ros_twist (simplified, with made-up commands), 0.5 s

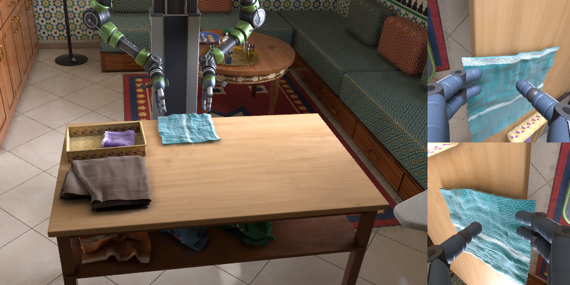R 316 -106 58, 56 11 -82, -83 0 -56, 45, tips 0 -31 145, 12 30 146, -12 31 147. L 317 104 59, 55 -12 -82, 83 -1 56, 45, tips 0 32 145, 12 -30 146, -12 -31 146. Base. Camera 2204 -292 1036, -83 19 -52, 19 98 5

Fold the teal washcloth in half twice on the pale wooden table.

right_twist: {linear: {x: -0.062, y: 0.000, z: -0.012}, angular: {x: 0.06, y: -0.15, z: 0.03}}
right_gripper: {position: 0.045}
right_thumb: {thumb_x: 0.000, thumb_y: 0.000, thumb_z: 0.000}
right_index: {index_x: 0.000, index_y: 0.000, index_z: 0.000}
right_middle: {middle_x: 0.000, middle_y: 0.000, middle_z: 0.000}
left_twist: {linear: {x: -0.064, y: 0.006, z: -0.012}, angular: {x: -0.06, y: -0.15, z: -0.03}}
left_gripper: {position: 0.045}
left_thumb: {thumb_x: 0.000, thumb_y: 0.000, thumb_z: 0.000}
left_index: {index_x: 0.000, index_y: 0.000, index_z: 0.000}
left_middle: {middle_x: 0.000, middle_y: 0.000, middle_z: 0.000}
cmd_vel: {linear: {x: 0.000, y: 0.000}, angular: {z: 0.000}}
